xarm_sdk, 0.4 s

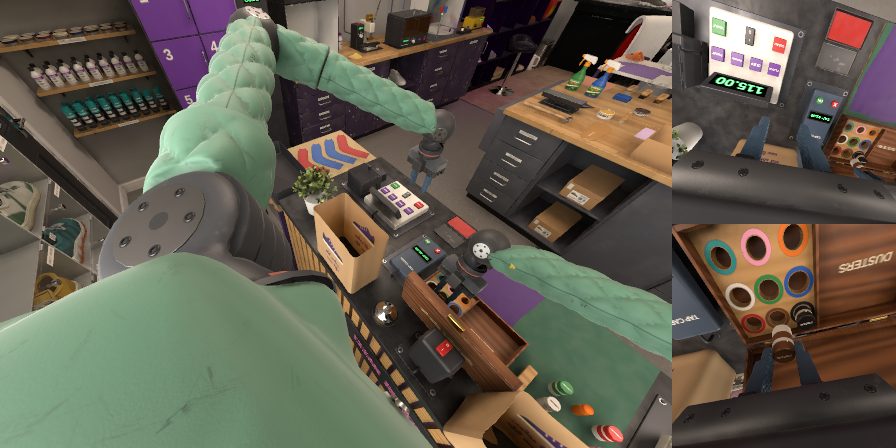R 532 136 1001, -34 0 -94, -3 -100 1, 29. L 703 431 1132, 0 0 -100, 0 -100 0, 40. Base. Head 55 50. Camera 110 71 1693, 36 52 -77, 82 -57 -1
right.set_servo_cartesian([532.3, 135.6, 1001.0, 179.7, 20.2, -1.7])
right.set_gripper_position(224)
left.set_servo_cartesian([702.5, 431.0, 1132.4, 179.9, 0.2, 0.1])
left.set_gripper_position(308)
base.move(0.0, 0.0, 0.0)
head.move(55.0, 50.0)

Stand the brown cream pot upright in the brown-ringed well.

right.set_servo_cartesian([532.7, 140.5, 967.8, 180.0, 20.0, -1.7])
right.set_gripper_position(202)
left.set_servo_cartesian([702.8, 429.6, 1132.8, 179.9, 0.2, 0.0])
base.move(0.0, 0.1, 0.0)
